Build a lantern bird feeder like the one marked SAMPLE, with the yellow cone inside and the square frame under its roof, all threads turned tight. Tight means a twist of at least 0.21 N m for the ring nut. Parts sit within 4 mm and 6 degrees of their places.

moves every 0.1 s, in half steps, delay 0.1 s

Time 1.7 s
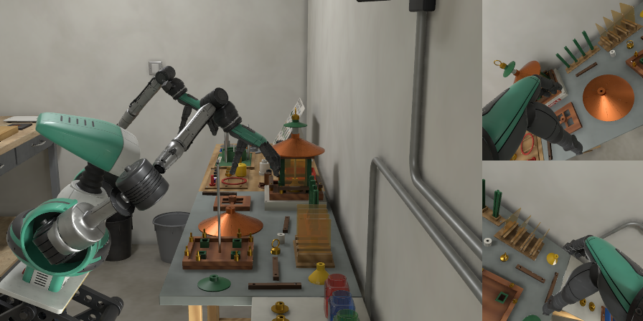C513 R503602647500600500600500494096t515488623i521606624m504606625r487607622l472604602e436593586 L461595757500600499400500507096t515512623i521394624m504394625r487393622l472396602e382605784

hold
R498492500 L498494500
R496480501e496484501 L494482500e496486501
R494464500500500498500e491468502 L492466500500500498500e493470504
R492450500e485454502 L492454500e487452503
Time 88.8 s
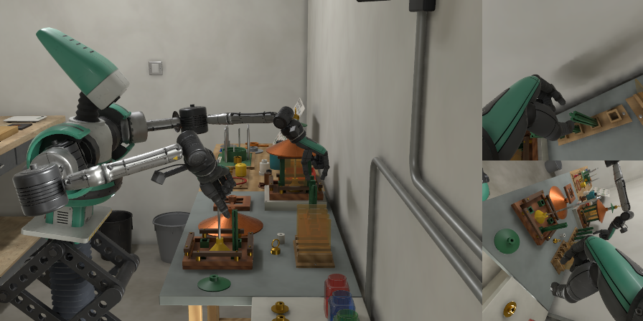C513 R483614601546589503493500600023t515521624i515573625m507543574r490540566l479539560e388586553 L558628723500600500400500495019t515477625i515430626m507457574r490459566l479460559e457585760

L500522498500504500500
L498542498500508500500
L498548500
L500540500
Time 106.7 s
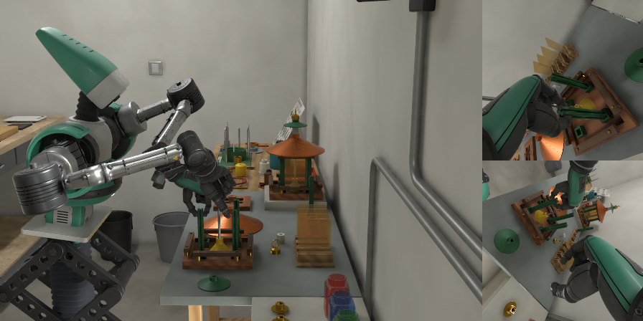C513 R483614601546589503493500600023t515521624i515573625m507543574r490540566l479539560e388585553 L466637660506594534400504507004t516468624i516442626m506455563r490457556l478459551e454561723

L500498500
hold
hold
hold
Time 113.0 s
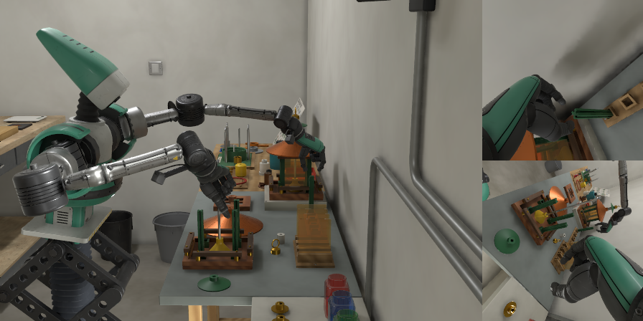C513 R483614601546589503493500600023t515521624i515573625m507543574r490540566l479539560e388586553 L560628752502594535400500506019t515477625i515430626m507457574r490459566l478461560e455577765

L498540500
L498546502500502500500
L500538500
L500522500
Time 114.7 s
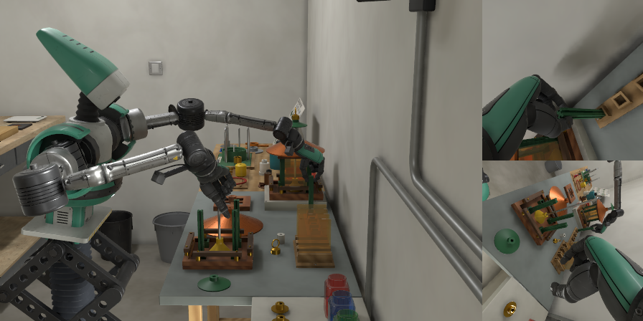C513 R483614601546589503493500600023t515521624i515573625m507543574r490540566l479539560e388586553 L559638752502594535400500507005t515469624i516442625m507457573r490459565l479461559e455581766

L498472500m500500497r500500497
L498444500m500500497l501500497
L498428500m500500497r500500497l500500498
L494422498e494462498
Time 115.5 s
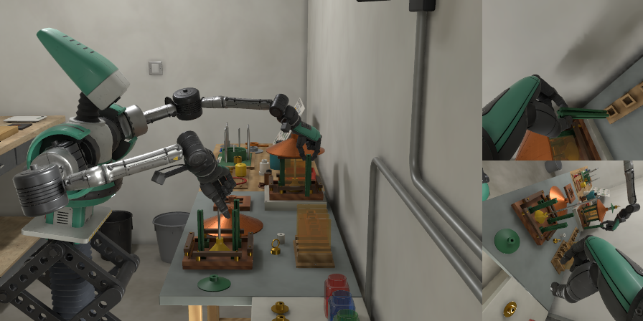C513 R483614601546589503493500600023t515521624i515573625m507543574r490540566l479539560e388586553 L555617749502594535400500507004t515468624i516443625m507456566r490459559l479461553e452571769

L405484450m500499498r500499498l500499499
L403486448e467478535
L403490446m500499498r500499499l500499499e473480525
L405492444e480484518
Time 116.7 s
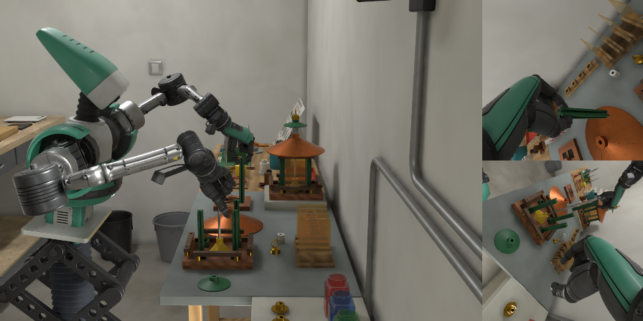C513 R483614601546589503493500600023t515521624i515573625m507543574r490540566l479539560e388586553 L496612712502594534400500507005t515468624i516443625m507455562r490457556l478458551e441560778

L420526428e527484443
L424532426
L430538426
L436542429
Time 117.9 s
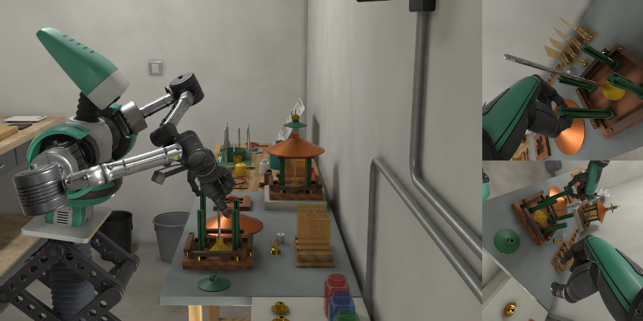C513 R483614601546589503493500600023t515521624i515573625m507543574r490540566l479539560e388586553 L467628684502594534400499506005t516468624i516442625m507455562r490457556l478458551e453558751

L500506500e502502490
L500506500502498498500e502500492
hold
L500500502
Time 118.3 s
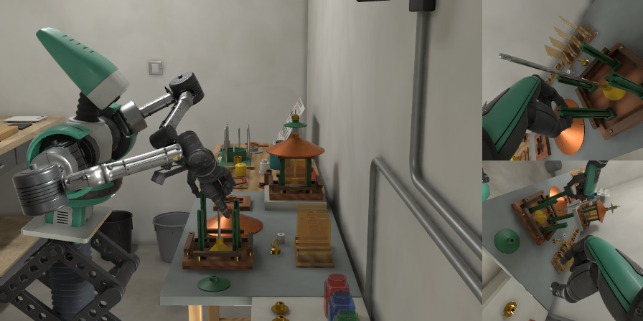C513 R483614601546589503493500600023t515521624i515573625m507543574r490540566l479539560e388585553 L467630684502593536400500505005t516468624i516442625m507455562r490457556l478458551e453557749

hold
L500500500
hold
L500502500502500498500
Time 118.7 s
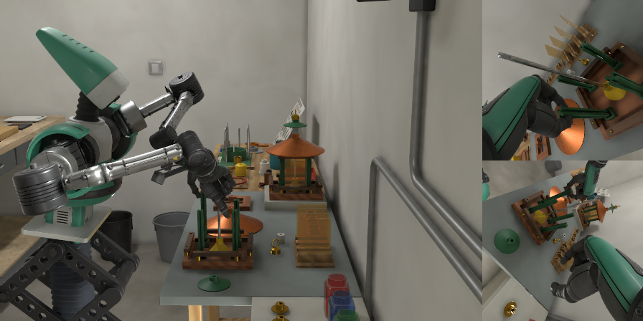C513 R483614601546589503493500600023t515521624i515573625m507543574r490540566l479539560e388585553 L467630684502593536400501505005t516468624i516442625m507455562r490457556l478458551e453557749

L500504500504500498500
L500506500
L500510500
L500514500
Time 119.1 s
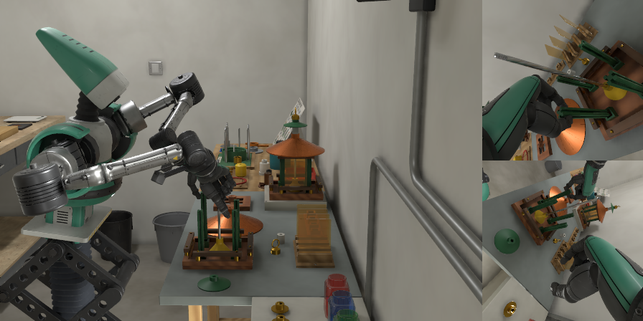C513 R483614601546589503493500600023t515521624i515573625m507543574r490540566l479539560e388585553 L468631684503593537400501505005t516468624i516442625m507455562r490457556l478458551e453558748

L500514500
L498514500
L498514500
L500514500
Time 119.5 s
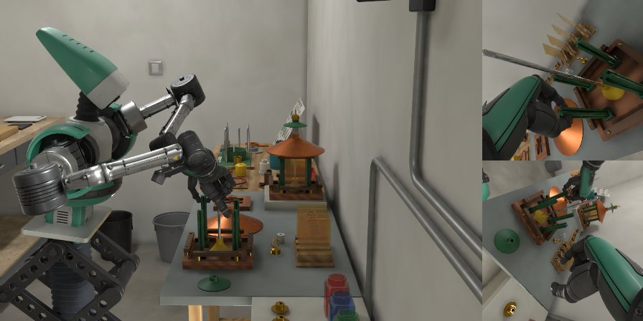C513 R483614601546589503493500600023t515521624i515573625m507543574r490540566l479539560e388585553 L468634684503593538400501505005t516468624i516442625m507455562r490457556l478458551e454559747

L500514500
hold
L500502500
hold
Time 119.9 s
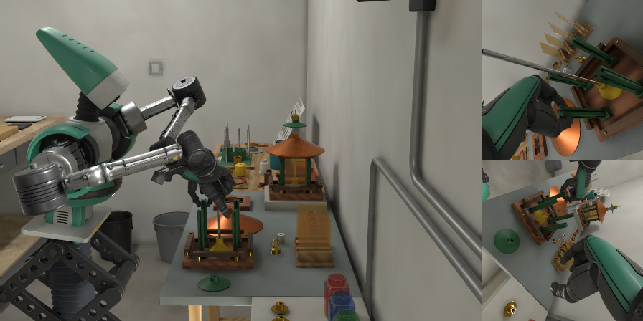C513 R483614601546589503493500600023t515521624i515573625m507543574r490540566l479539560e388585553 L468637684503593538400501505005t516468624i516442625m507455562r490457556l478458551e455560746

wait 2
Rt500496501i500505501m499500505
Rt500487502i502515502m498505523
Rt500476500i504524500m498528543
Rt500473498i507525498m501552544
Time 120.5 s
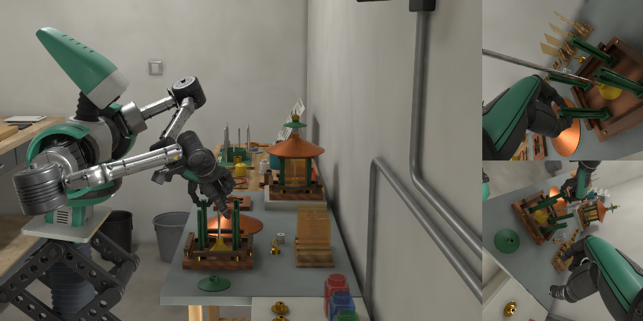C513 R483614601546589503493500600038t515512626i517585627m504544589r490540566l479539560e388585553 L468637684503593538400501505005t516468624i516442625m507455562r490457556l478458551e455560746

Rt500480497i505516497m502552526
Ri504508498m501537507
Rm500517500
hold
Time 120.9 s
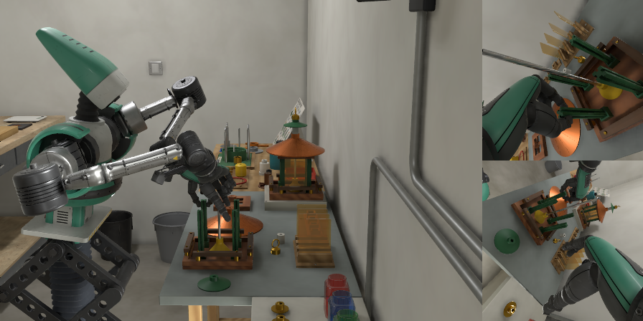C513 R483614601546589503493500600096t515488623i523605624m507602625r490540566l479539560e388585553 L468637684503593537400501505005t516468624i516442625m507455562r490457556l478458551e455560746

R502500504t500502501i500494501m500496500 Lt501492498i501507498
R518504520t500508501i500488501m500489500 Lt500497499i500502499
R533508541t500511501i500485501m500488500 Lt500501500i500499500
R551512561500502498500t501513501i500488500m500488500 Lt500502500i500499500
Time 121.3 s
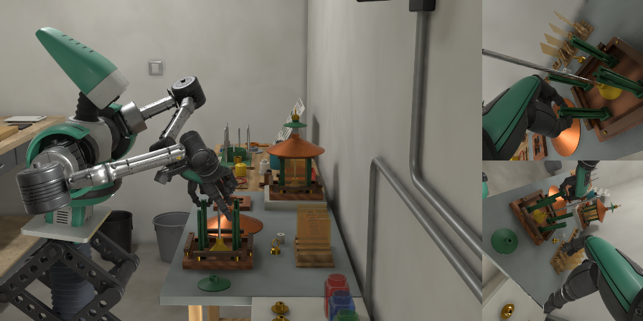C513 R486614604546589503493500600090t514492624i523596625m506597625r490540566l479539560e389585554 L467637684503593538400501505005t516469624i516441626m507455562r490457556l478458551e455560746

R562514573500504498500i500488500m500488500e570478516 Lt500502500i500499500
R566514578500504498500t500505499i500489500m500488500e576474522 Lt500502500i500498500
R564514579500504498500t500503498i500488500m500488500e577476530 Lt500505500i499493500m500500502r500501501l500501501
R564516579500504496500t500508499i500488500m500488500 Lt500507500i499490500r500503503
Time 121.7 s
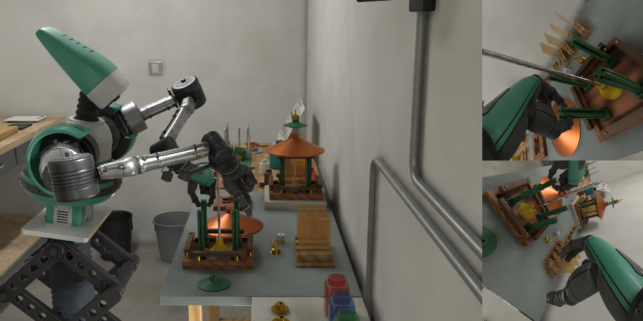C513 R499618619546589502496500600063t515504625i524581626m506582625r490540566l479539560e404580557 L468637684503593538400501505009t516471624i516439626m507455562r490457556l478458551e455560746

R566514580500504496500t500511500i500488500m500488500 Lt500504500m500501507r500502506l501502505
R566514580500504498500t500512500i500489500m500488500 Lm500501504r500501504l501501504
R566514580500504498500t500512500i500494500m500495500e575486554 Lm500501508r500500503l501502504
R566514580500504496500t500511500i500496500m500495500e569488558 Lm500500502r500500502l500500504
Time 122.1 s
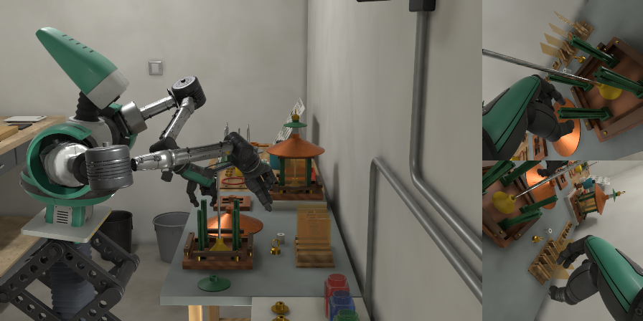C513 R513621637547588501499500600036t515516624i524566626m506567626r490540566l479539560e421578566 L468637684503593538400501505018t515476624i515430626m507456568r490460561l478461555e455560746

R566514578500504496500t500511500e569498564 L498494502m499500502r500500502
R566512580500504496500t500501499i500498499m500497499e564500569 L498470502m499500502r500500502l500500502
R566514580500504496500t500505499i500496499m500496499r500500498l500500498e560502575 L502448508500502500500r500500502l501500501
R566514580500504496500t500504500i500501500m500499500r500501500l501500500e558506583 L519444538500512498500m500500502r500500502
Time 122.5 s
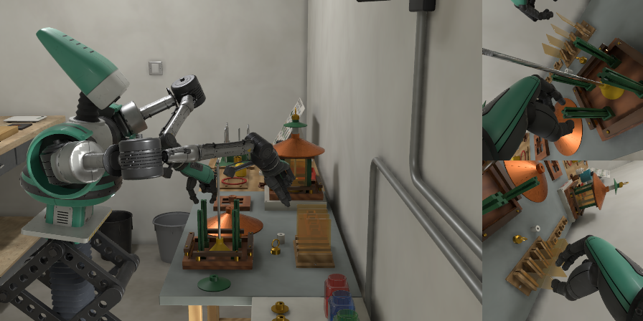C513 R527625654548588499501500600023t515525624i523563625m506564625r490540566l479539560e437576581 L468633685503593537400501505018t515476624i515430626m506457572r490460564l478461559e454559747

R566516580500504498500t500503500i500499500m500499500e552514589 L534456573500524498500m500500502r500500502
R566514582500504498500t500506499i500498500m500498499r500500498l500500499e546516597 L542466593500530498500
R562516577500504496500t499500500i500501500m500501500r500499500l500500501 L544472597500532496500
R547520557500504496500t500500501r500500501l500500501 L546470595500534496500e417534636
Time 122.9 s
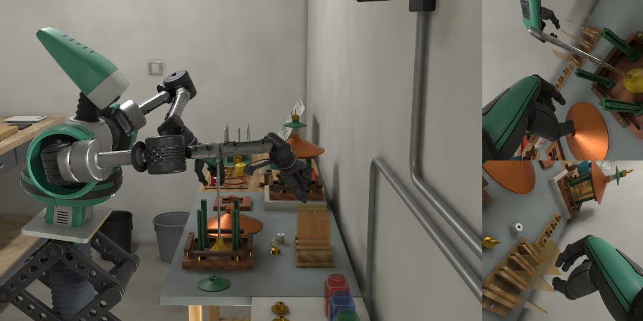C513 R542628672548588498504500600015t515531624i524561625m506562624r490540565l479539559e449579601 L475624700511593536403503523018t515476624i515430626m506457574r490460566l479461559e446557768

R531526535t500499501l500500501 L544470595502536496500e403546626
R516516514 L542470591502536496500e399558610
R504506504 L542472589500538496500
L538472585500538496500
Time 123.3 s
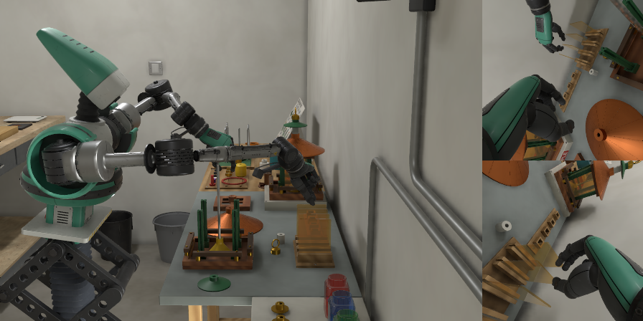C513 R547633678549587497506500600019t515530624i524564625m506563625r490540566l479539560e453584615 L485617720523592531413505549018t515476624i515430626m506457574r490460566l479461559e426567795

L536474579500538498500
L534474571500538498500
L533476565500538498500
L527476559502538496500
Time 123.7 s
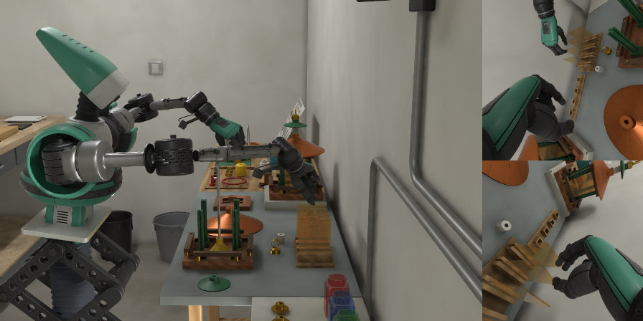C513 R547633678550587497506500600019t515530624i524564625m506563625r490540566l479539560e453584614 L493612736533592522430508571018t515476624i515430626m506457574r490460566l479461559e408580806

L525474553500538496500
L521476546500538496500
L519478538500540498500
L517478532500540498500
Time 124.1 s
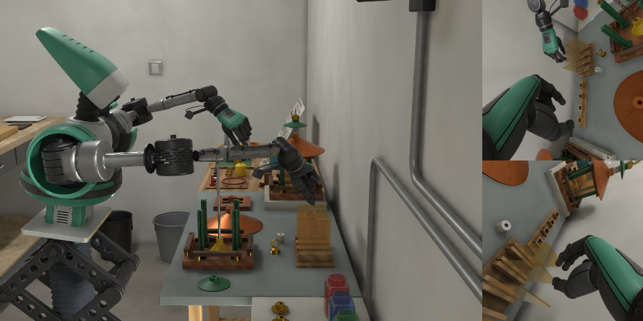C513 R547633678550587497506500600019t515530624i524564625m506563625r490540566l479539560e453584614 L499607747540591511454510588018t515476624i515430626m506457574r490460566l479461559e403584808

L513480526500538498500
L510480518500538496500
L506482510500540496500
L504482504498538498500
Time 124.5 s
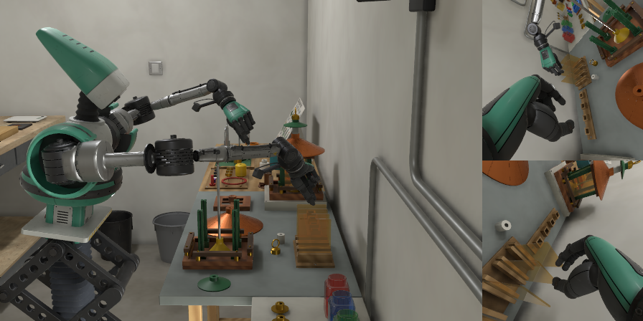C513 R547633678550587497506500600019t515530624i524564625m506563625r490540566l479539560e453584614 L502602752543590498481511598018t515476624i515430626m506457574r490460566l479461559e405583808

L502484498498538498500
L498484490500538498500e526476487
L494490484500538498500
L492518482500532498500
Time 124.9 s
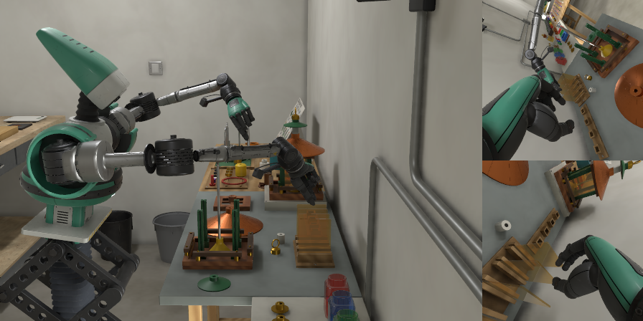C513 R547633678549587497506500600019t515530624i524564625m506563625r490540566l479539560e453584614 L502599751542589485510512599018t515476624i515430626m506457574r490460566l479461559e410579806

L492556482500526500500
L494584488500518500500
L498598494
L500590498498502500500
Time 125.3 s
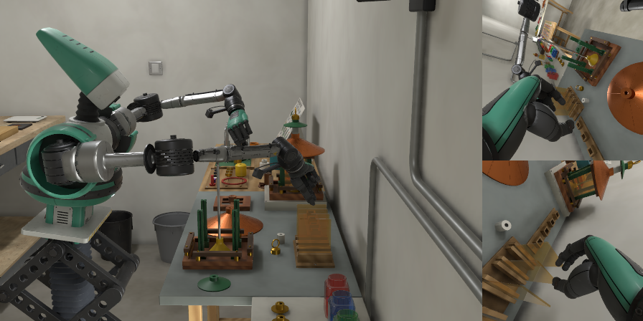C513 R547633678550587497506500600019t515530624i524564625m506563625r490540566l479539560e453584614 L501612747539589478527512596018t515476624i515430626m506457574r490460566l479461559e413580805

L500568498
L498536500
L498510500
hold
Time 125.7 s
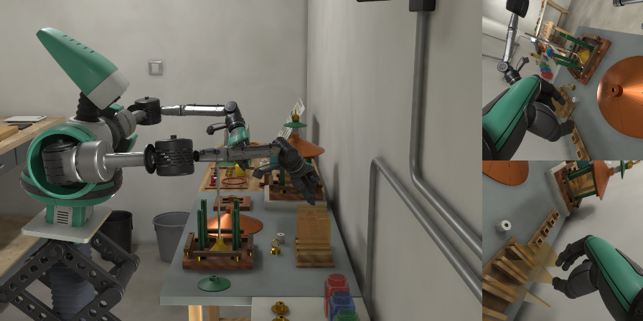C513 R547633678549587497506500600019t515530624i524564625m506563625r490540566l479539560e453584614 L501625747539589477527513595018t515476624i515430626m506457574r490460566l479461559e413583805

hold
R502520498
R502540498
R500546498
R500538498
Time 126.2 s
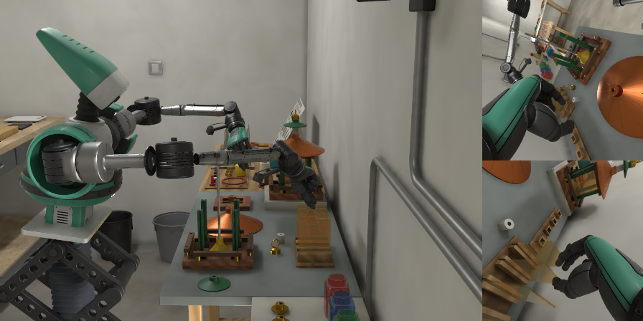C513 R548637678549587497506500600019t515530624i524564625m506563625r490540566l479539560e453586615 L501624747539589477527513595018t515476624i515430626m506457574r490460566l479461559e413583805

R500522498
R500506500
hold
Rt500503500i500498500m500498500
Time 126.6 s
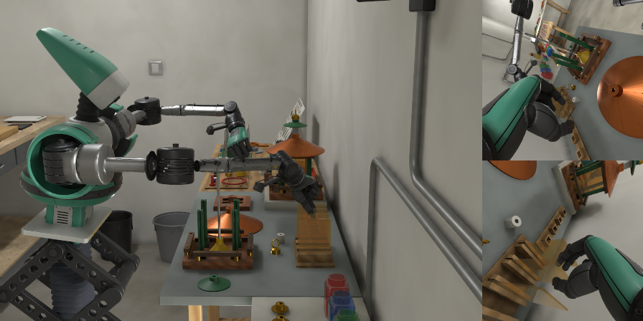C513 R548642678550587497506500600019t515530624i524564625m506563625r490540566l479539560e453589615 L501624747539589477527513595018t515476624i515430626m506457574r490460566l479461559e413583805

Rt500506500i500496500m500496500
Rm500496500
Rt500505500i500496500m500496500
Rt500505500i500496500m500496500
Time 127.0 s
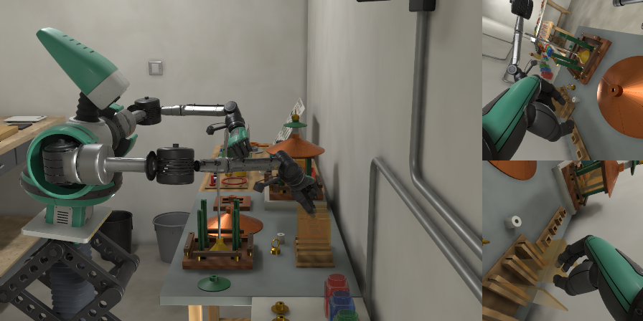C513 R548642678550587497506500600010t515535625i524560625m506560625r490540566l479539560e453589615 L501624747539589477527513595018t515476624i515430626m506457574r490460566l479461559e413583805

Rt500505500i500496500m500496500
Rt500505500i500495500m500495500
Rt500505500i500495500m500495500
Rt500501500i500495500m500501500
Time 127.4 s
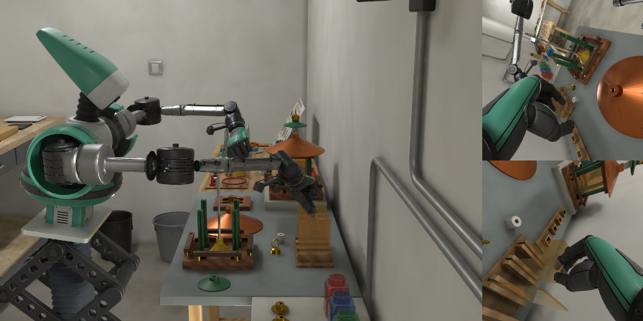C513 R548642678550587497506500600001t515539625i524555626m506555626r490540566l479539560e453589615 L501624747539589477527513595018t515476624i515430626m506457574r490460566l479461559e413583805

Rt500505498i500499499m500499499r500500499
Rt501510496i499498498m500497498r500500497l500500498
Rl501500497
R498496500m500496498r500500497
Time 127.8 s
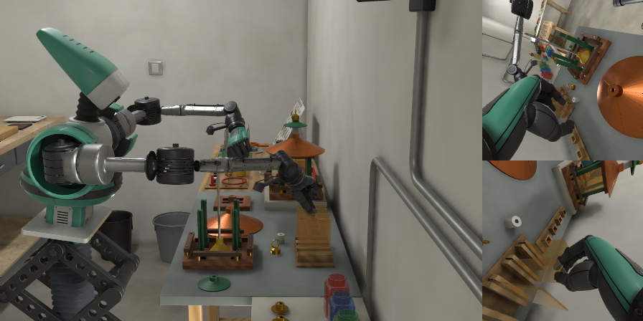C513 R548642678550587497506500600000t515541624i524555625m506555625r490540564l478539559e453589615 L501624747539589477527513595018t515476624i515430626m506457574r490460566l479461559e413583805

R498472500t500508498i499496499r500500497l501501497
R500446500500502500500
R500428502r500500497l500500498e498460500
R498422502500502500500r500500497l500500498e496458500
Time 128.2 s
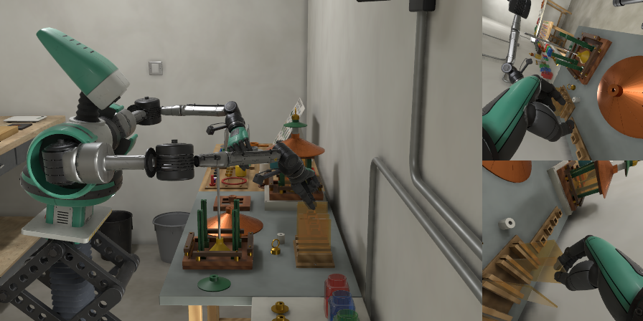C513 R548635678549587497507500600000t515541625i524555625m507555625r490540561l479540555e453587614 L501624747539589477527513595018t515476624i515430626m506457574r490460566l479461559e413583805

R492418500500504500500e494454494
R488418498500508500500e490450488
R480424498502516500500t501508497r499501499l500501499e488446480
R474432499502522500500e479440474
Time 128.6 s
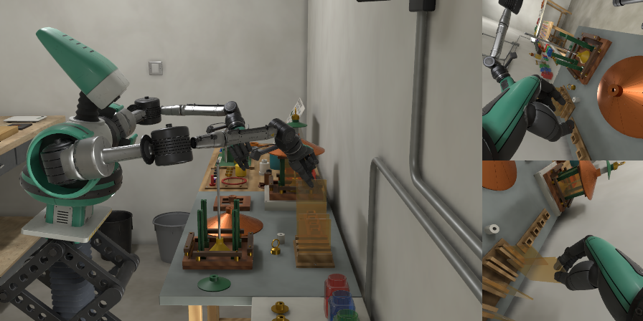C513 R546618678549587495511500599000t515541625i524555625m507555625r491540559l479540553e451576613 L501625747539589477527513595018t515476624i515430626m506457574r490460566l479461559e413583805

R468444499500526500500
R462460499500528500500r500501499
R456476499502532500500
R454484499502536500500
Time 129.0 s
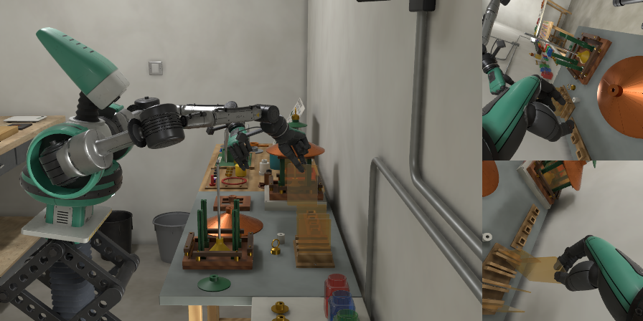C513 R538607677548587485531499595000t515541625i524555625m507555625r490541558l478541553e446563608 L501624747539589477527513595018t515476624i515430626m506457574r490460566l479461559e413583805

R454490497502538500500e462424511
R454490499502538500500e460428519
R454490497502538500500e468448513
R454490497502538500500e474462511
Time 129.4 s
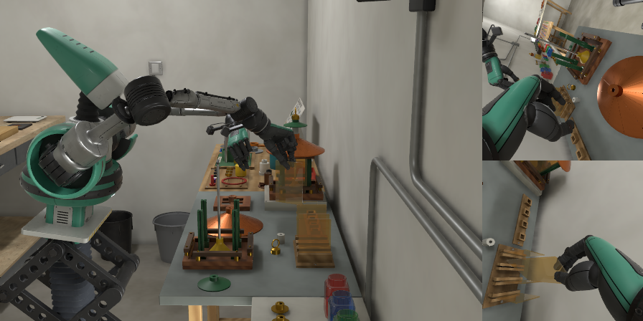C513 R528605676542587474556498583000t515541625i524555625m507555625r490542558l478541553e438547609 L501624747539589477527513595018t515476624i515430626m506457574r490460566l479461559e413583805

R454490497502538498500e480474508
R454490499502538500500e484478512
R456490499502538500500e486480516
R454488499500536500500e492486512
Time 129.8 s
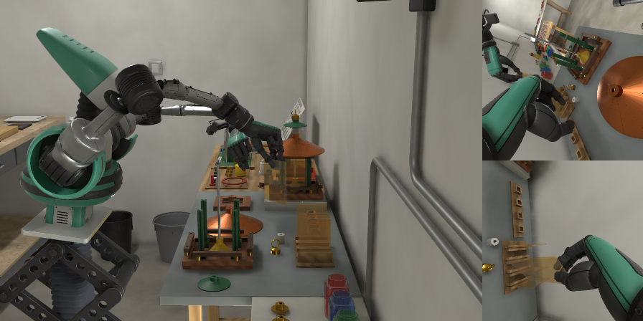C513 R518603674534587464577496563000t515541625i524555625m507555625r490542558l478541553e433541610 L501624747539589477527513595018t515476624i515430626m506457574r490460566l479461559e413583805

R454492497500536500500e498494510
R456490497500538498500e502498510
R456492497500538498500e510508508
R456490497500538500500e506504512
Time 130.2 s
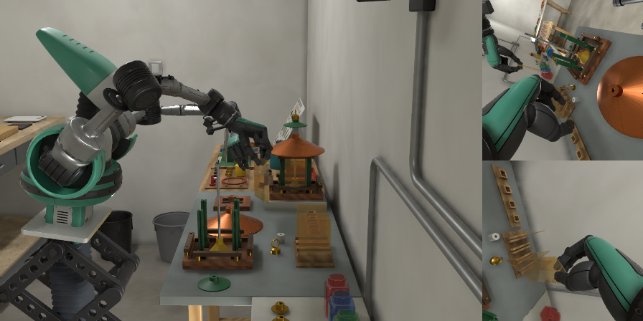C513 R508601673524586456592495539000t515541625i524555625m507555625r490542558l478541553e432539613 L501624747539589477527513595018t515476624i515430626m506457574r490460566l479461559e413583805

R454490497500538500500e502498520
R454490499500536500500e506502518
R454490497500536500500e506500520
R456496495500536500500
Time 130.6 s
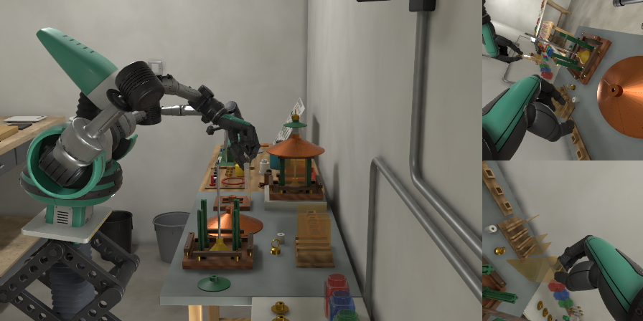C513 R498599672512587451599493513000t515541625i524555625m507555625r490542558l478541553e433539615 L501624747539589477527513595018t515476624i515430626m506457574r490460566l479461559e413583805

R468510497500528500500
R480526500500518502500
R490520500498510502500
hold
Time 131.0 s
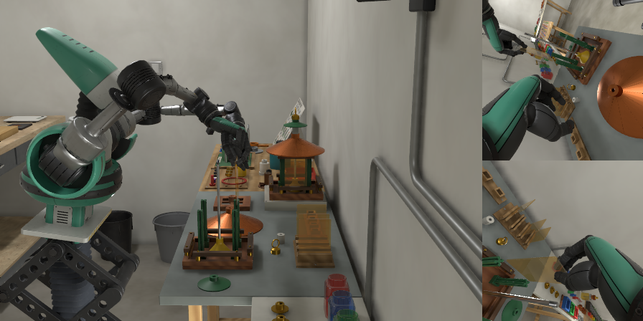C513 R491602672503586450600493494000t515541625i524555625m507555625r490542558l478541553e434539620 L501624747539589477527513595018t515476624i515430626m506457574r490460566l479461559e413583805

R498500500
hold
hold
R500500500502498502500 L500500500
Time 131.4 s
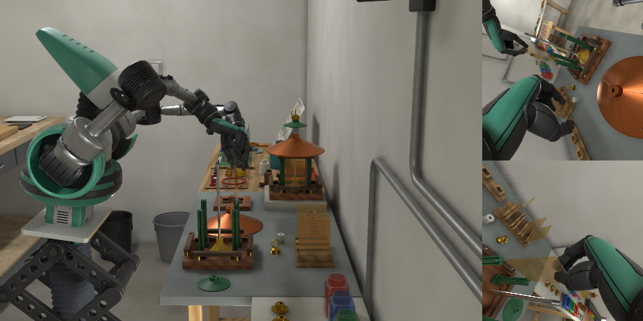C513 R491602672502586449600493494000t515541625i524555625m507555625r490542558l478541553e434539620 L501624747539589477527513595018t515476624i515430626m506457574r490460566l479461559e413583805

R498502500
R496502500502498502500
R496500500502498502500
hold
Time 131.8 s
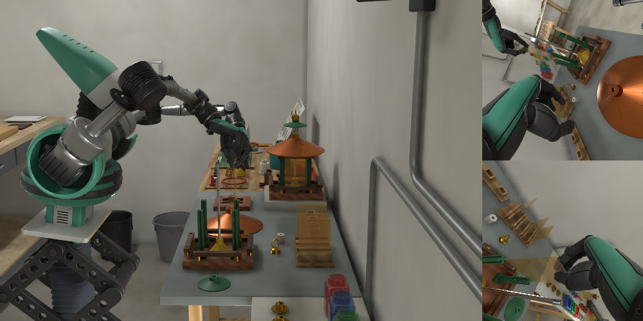C513 R490603672502587450600495495000t515541625i524555625m507555625r490542558l478541553e434539620 L501625747539589477527513595018t515476624i515430626m506457574r490460566l479461559e413583805

hold
hold
R502504500
R502510498
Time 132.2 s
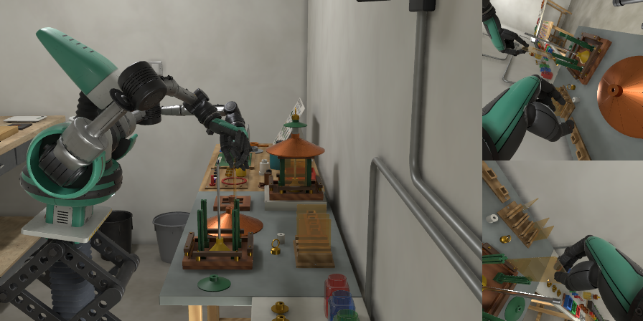C513 R490603672502587451600495495000t515541625i524555625m507555625r490542558l478541553e434540619 L501625747539589477527513595018t515476624i515430626m506457574r490460566l479461559e413583805

R500512498500498500500
R500512500
hold
R498502500
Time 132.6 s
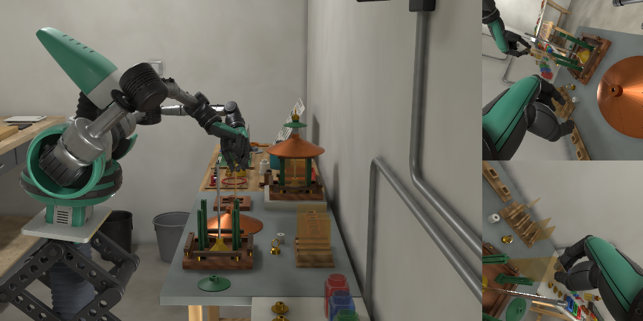C513 R490606672502587451600495496000t515541625i524555625m507555625r490542558l478541553e435540619 L501625747539589477527513595018t515476624i515430626m506457574r490460566l479461559e413583805

hold
hold
R500498500
hold
R500512500
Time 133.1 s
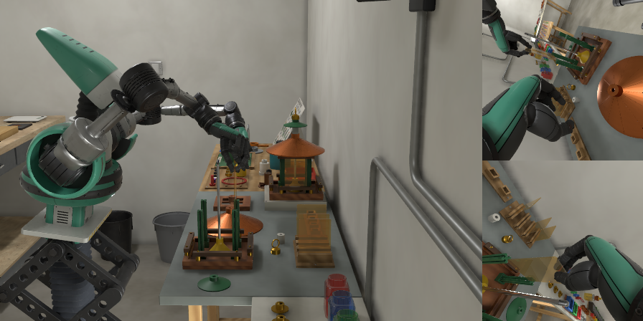C513 R490606672502587451600495496000t515541625i524555625m507555625r490542558l478541553e435541619 L501625747539589477527513595018t515476624i515430626m506457574r490460566l479461559e413583805

R500536500e508508508
R500556500e512514510
R500566500e518520512
R498570500e526532507
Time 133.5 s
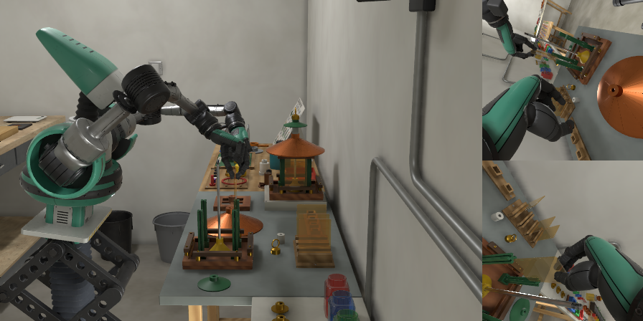C513 R490613672502587451600495496000t515541625i524555625m507555625r490542558l478541553e437542620 L501625747539589477527513595018t515476624i515430626m506457574r490460566l479461559e413583805

R498568500e532544499
R498568500e534554497
R500566498e532556495
R500554498
